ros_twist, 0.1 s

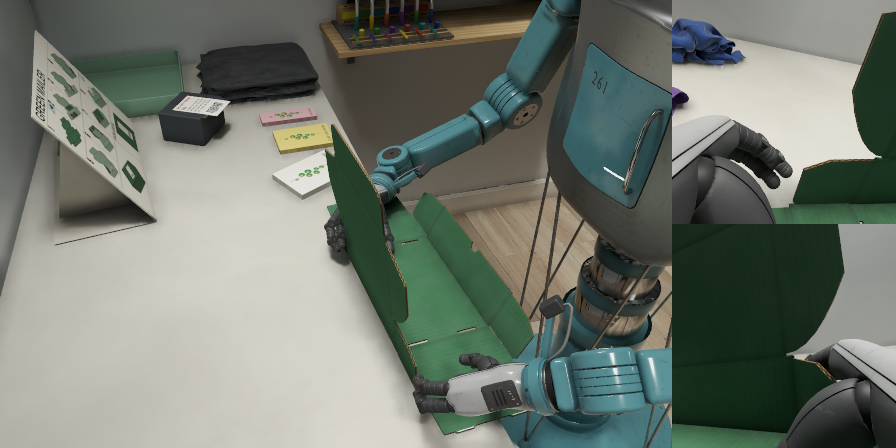R 494 -103 21, 16 87 -47, 92 4 40, 80, tips 30 0 125, 21 95 125, 4 95 125. L 473 218 55, 8 -79 -61, -97 -21 14, 57, tips 15 -11 124, 21 -83 126, 4 -83 125. Base. Camera 735 675 722, -19 -76 -62, -97 25 -1

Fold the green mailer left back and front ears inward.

right_twist: {linear: {x: 0.000, y: 0.000, z: 0.000}, angular: {x: 0.00, y: 0.00, z: 0.00}}
right_gripper: {position: 0.083}
right_thumb: {thumb_x: 0.000, thumb_y: 0.000, thumb_z: 0.000}
right_index: {index_x: 0.000, index_y: 0.000, index_z: 0.000}
right_middle: {middle_x: 0.000, middle_y: 0.000, middle_z: 0.000}
left_twist: {linear: {x: -0.005, y: -0.162, z: -0.004}, angular: {x: 0.00, y: 0.00, z: 0.00}}
left_gripper: {position: 0.057}
left_thumb: {thumb_x: 0.000, thumb_y: 0.000, thumb_z: 0.000}
left_index: {index_x: 0.000, index_y: 0.000, index_z: 0.000}
left_middle: {middle_x: 0.000, middle_y: 0.000, middle_z: 0.000}
cmd_vel: {linear: {x: 0.000, y: 0.000}, angular: {z: 0.00}}
